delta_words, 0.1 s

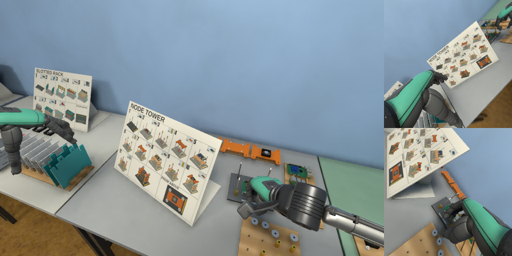R 180 491 293, 3 100 6, -12 -6 99, 23, tips 15 28 125, 23 66 125, 6 66 125, -10 40 66, -22 39 59. L -339 296 307, 0 100 0, -55 0 -84, 96, tips 15 12 123, 21 -106 124, 4 -106 125, -13 -107 122, -28 -104 102. Base. Head 5 34. Camera 611, 0 59 80, 100 0 0

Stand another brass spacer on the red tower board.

R right 9 down 24 near 48 ccw 7 tipleft 1t500499500i500500500r500500500l500500500 L down 1 B500500500
